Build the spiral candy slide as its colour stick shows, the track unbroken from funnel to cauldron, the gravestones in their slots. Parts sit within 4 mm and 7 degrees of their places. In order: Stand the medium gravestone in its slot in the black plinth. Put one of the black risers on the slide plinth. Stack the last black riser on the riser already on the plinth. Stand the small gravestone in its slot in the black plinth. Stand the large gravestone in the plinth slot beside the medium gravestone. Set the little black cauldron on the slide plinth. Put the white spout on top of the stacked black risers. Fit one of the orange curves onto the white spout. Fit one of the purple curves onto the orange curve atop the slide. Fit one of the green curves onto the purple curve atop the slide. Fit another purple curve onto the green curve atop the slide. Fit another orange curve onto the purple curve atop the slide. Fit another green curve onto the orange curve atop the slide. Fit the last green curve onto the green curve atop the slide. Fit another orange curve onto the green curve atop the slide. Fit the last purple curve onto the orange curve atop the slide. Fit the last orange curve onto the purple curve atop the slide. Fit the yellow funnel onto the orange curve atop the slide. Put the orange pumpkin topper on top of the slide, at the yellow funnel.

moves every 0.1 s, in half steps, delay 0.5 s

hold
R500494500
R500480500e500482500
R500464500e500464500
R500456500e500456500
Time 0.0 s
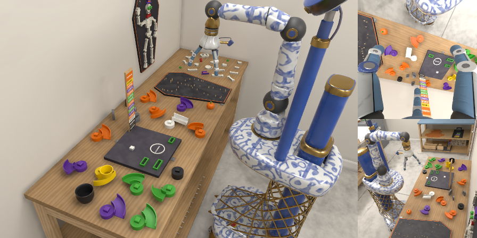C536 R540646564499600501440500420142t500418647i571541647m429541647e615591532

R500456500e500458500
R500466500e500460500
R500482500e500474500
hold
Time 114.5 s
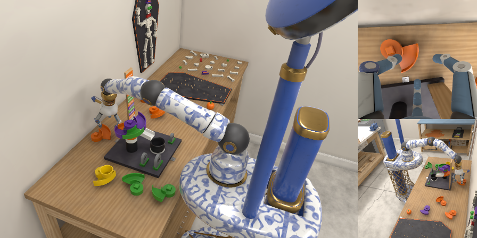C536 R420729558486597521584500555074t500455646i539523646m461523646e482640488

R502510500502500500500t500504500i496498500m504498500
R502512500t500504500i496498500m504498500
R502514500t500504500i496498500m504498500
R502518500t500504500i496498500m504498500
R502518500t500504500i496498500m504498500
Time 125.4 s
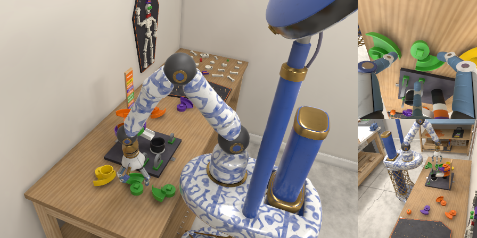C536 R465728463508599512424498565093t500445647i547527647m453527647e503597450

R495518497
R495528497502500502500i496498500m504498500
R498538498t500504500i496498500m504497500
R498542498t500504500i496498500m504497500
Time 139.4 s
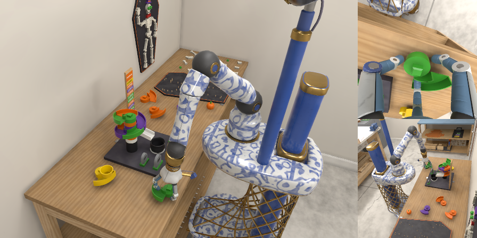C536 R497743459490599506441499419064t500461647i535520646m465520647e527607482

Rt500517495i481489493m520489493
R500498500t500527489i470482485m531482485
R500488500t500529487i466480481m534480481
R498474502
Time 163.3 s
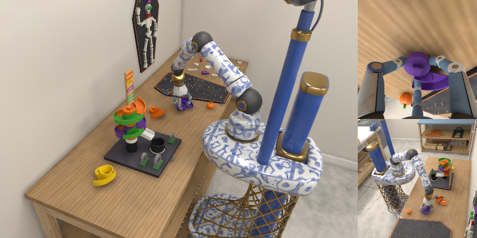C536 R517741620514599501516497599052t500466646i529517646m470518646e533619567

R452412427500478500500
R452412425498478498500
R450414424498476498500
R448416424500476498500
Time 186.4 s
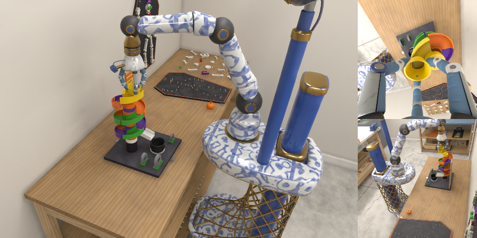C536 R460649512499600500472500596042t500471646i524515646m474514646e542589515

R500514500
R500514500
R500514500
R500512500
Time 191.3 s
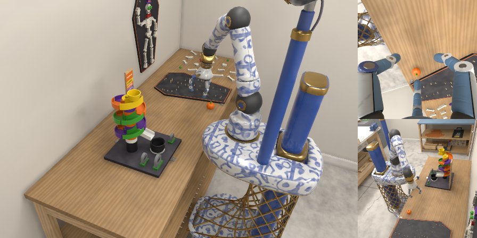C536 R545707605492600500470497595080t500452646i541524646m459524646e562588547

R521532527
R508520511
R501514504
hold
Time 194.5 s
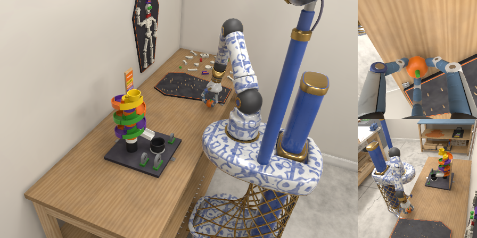C536 R559734622489599500464496593040t500472646i524513646m476514646e565606574

R425432434498478500500
R425434432498478500500
R427434432498476500500
R427434432498476500500
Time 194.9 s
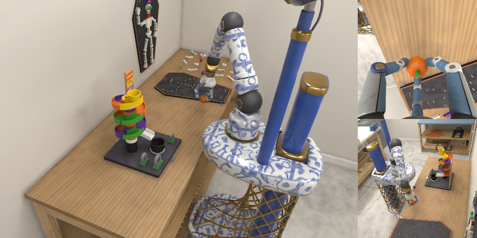C536 R545718609489599499450496587040t500472646i524513646m476514646e561594557

R425436432498478500500
R425438432498478500500
R423438433498476500500
R423438433500476500500
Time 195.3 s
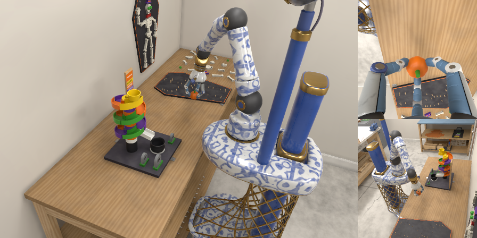C536 R528703594490599497436496577040t500472646i524513646m476514646e561586541

R425440432500478500500
R424440430498478500500
R422442431498476500500
R421444433498476500500
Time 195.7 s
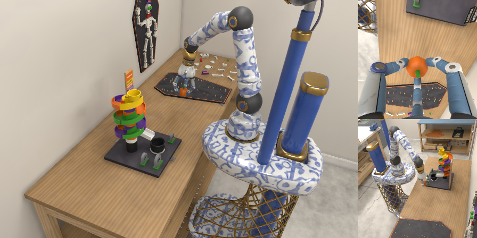C536 R514691581490599495425496566040t500472646i524513646m476514646e563583533

R422444431498476500500
R422446431498476500500m519487491
R420448429498476500500
R418450428500476500500
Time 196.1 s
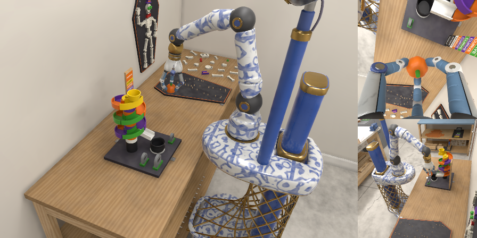C536 R494676564492599494414496550040t500472646i524513646m476514646e562582526

R420452427500476502500
R420456429498474502500
R420464431498476500500
R432480441498480500500
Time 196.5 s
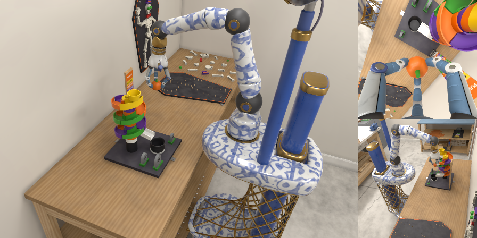C536 R477664548494599492406497533040t500472646i524513646m476514646e555584525

R449496454500484502500
R469506473500490502500
R485514486
R495516497
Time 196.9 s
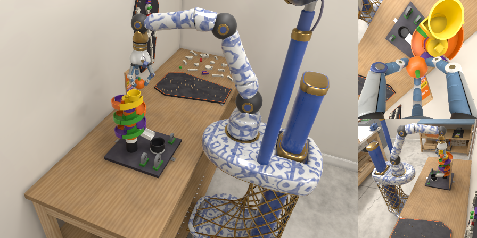C536 R459654532496599491401497515040t500472646i524513646m476514646e542590525

R500512500
R500506500
hold
hold
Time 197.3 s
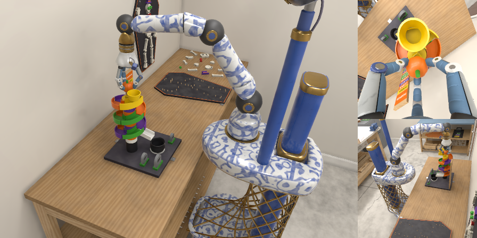C536 R451655525496599491400497507040t500472646i524513646m476514646e534594523

R504500497
R505502493500502500500
R504502491
R504504491502502500500
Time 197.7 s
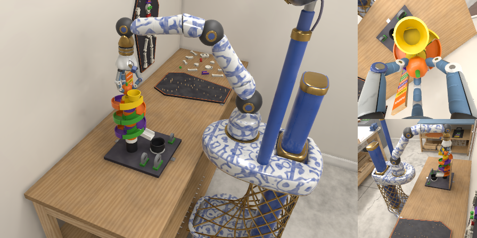C536 R451657525496599490400497507040t500472646i524513646m476514646e534594524

R503504493
R504506497500502500500
R502508500
R500510502
R500512500
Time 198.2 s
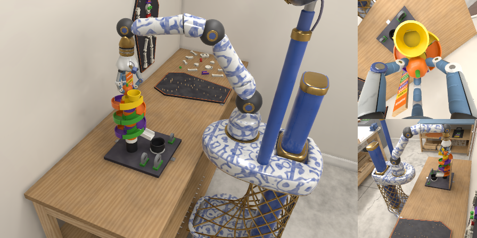C536 R451657524496599491400497508040t500472646i524513646m476514646e535593523

R500514500m518486491
R500512500
R500510500
R500506500
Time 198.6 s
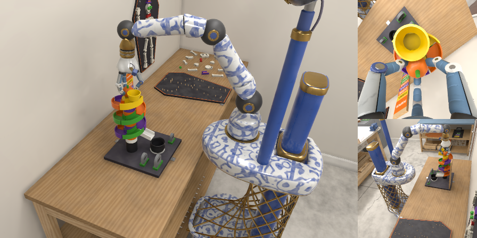C536 R452659523496600491401497509040t500472646i524513646m476514646e536593522

R500504500
hold
hold
R500502500t500508497i491494496m510493496
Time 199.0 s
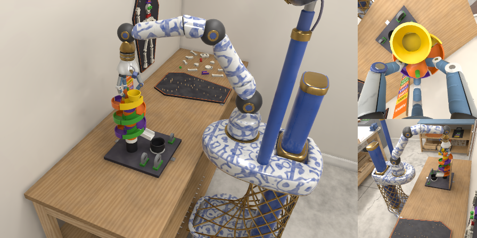C536 R452662523496600491401497509040t500471646i523513646m475513646e536593523

R500500500t500501500i499500500m501500500
Rt500499500i501500500m499500500
Rt500499500i501501500m499501500
Rt500498500i501501500m499501500
Rt500497500i502501500m498501500
Rt500491500i509505500m492505500
R502496500t500486500i513507500m488507500
R502484500t500486500i514508500m487508500
R502470500
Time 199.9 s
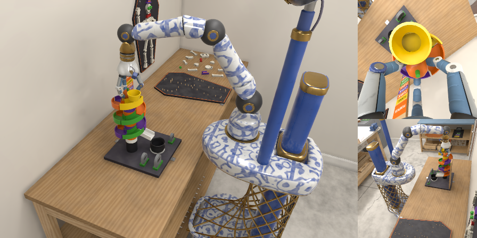C536 R452662523496600491401497509045t500469646i525515646m473515646e536593523

R508450497
R517432493
R536418485
R549414479
R547424479500500498500
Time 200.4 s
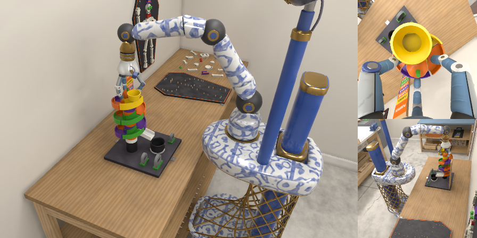C536 R452660523496600491401497509074t500454646i538522646m461522647e536593522

R538442483
R525462489
R515476493
R508490497
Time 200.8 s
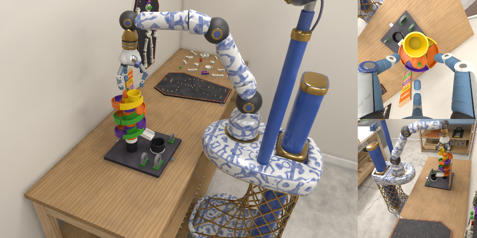C536 R458644521495599491401496510080t500452646i541524646m458524646e543588520

R502498500
hold
hold
hold
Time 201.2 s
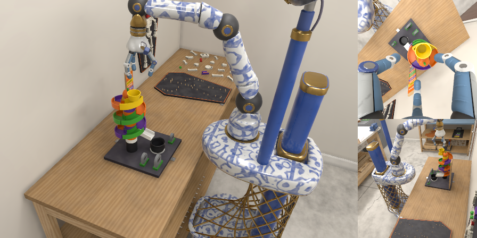C536 R465633517496600491401497510080t500452646i541524646m458524646e547586519

hold
hold
hold
hold
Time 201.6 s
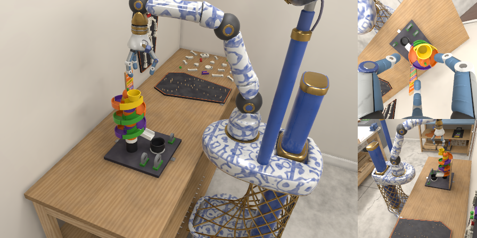C536 R465632517496600491401497510080t500452646i541524646m458524646e547586519

hold
hold
hold
hold
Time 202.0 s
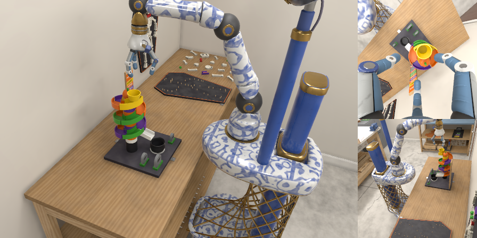C536 R465632517496600491401497510080t500452646i541524646m458524646e547586519

hold
hold
hold
hold
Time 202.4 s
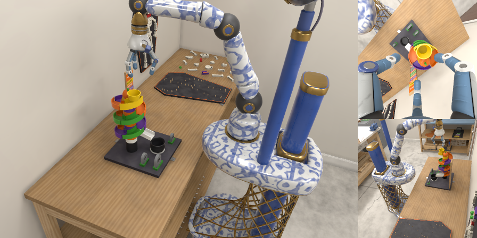C536 R465632517496600491400497510080t500452646i541524646m458524646e547586519

done
